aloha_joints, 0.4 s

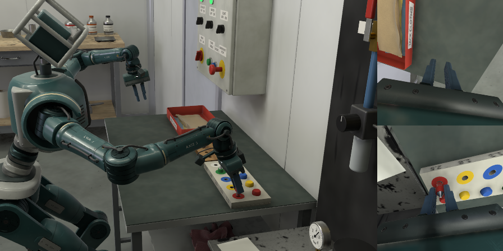R joints 74 57 -64 77 73 -82 17, 588 -410 53, 33 -1 -94, 0 100 -1, 18. L joints 118 76 -100 120 -84 93 -46, 402 333 143, 21 0 -98, -98 0 -21, 20. Torso joints 246. Base. Camera 138 -1499 679, 24 91 -34, 97 -25 1
[2.057, 1.322, -1.750, 2.086, -1.472, 1.618, -0.810, 0.18, 1.298, 0.991, -1.122, 1.346, 1.266, -1.425, 0.297, 0.16, 0.246, 0.000, 0.000, 0.000]

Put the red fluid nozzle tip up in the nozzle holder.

[2.057, 1.322, -1.749, 2.086, -1.472, 1.618, -0.810, 0.18, 1.289, 0.988, -1.123, 1.345, 1.262, -1.415, 0.299, 0.14, 0.246, 0.000, 0.000, 0.000]
